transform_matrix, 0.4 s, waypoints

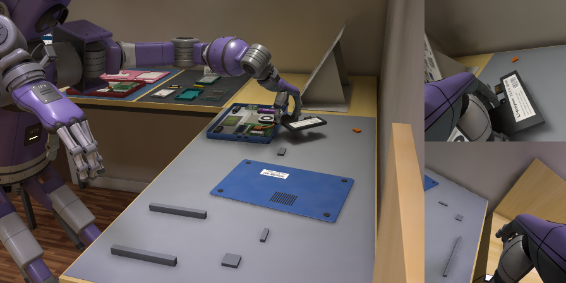R 514 -215 219, 0 0 -100, 100 0 0, 96, tips 15 -12 123, 21 106 124, 4 106 125, -13 107 122. L 561 523 60, 2 1 -100, -39 -92 -2, 46, tips 14 -14 124, 24 -74 126, 6 -77 125, -10 -42 56. Base. Camera 1077 -596 514, -54 75 -39, 82 57 -5
right matrix: 0.000 1.000 0.000 0.514 1.000 0.000 0.001 -0.215 0.001 0.000 -1.000 0.219; gripper: 0.096; thumb: 0.015 -0.012 0.123; index: 0.021 0.106 0.124; middle: 0.004 0.106 0.125; ring: -0.013 0.107 0.122
left matrix: 0.920 -0.391 0.018 0.561 -0.392 -0.920 0.011 0.523 0.013 -0.017 -1.000 0.060; gripper: 0.046; thumb: 0.014 -0.014 0.124; index: 0.024 -0.074 0.126; middle: 0.006 -0.077 0.125; ring: -0.010 -0.042 0.056
base: 0.000 0.000 0.000

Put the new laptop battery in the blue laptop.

right matrix: 0.000 1.000 0.001 0.514 1.000 0.000 0.000 -0.215 0.000 0.001 -1.000 0.220
left matrix: 0.631 -0.775 0.020 0.524 -0.775 -0.631 -0.014 0.536 0.023 -0.007 -1.000 0.065; gripper: 0.032; thumb: 0.018 -0.052 0.114; index: 0.022 -0.053 0.120; middle: 0.005 -0.061 0.120; ring: -0.010 -0.041 0.057
base: 0.001 0.000 0.000
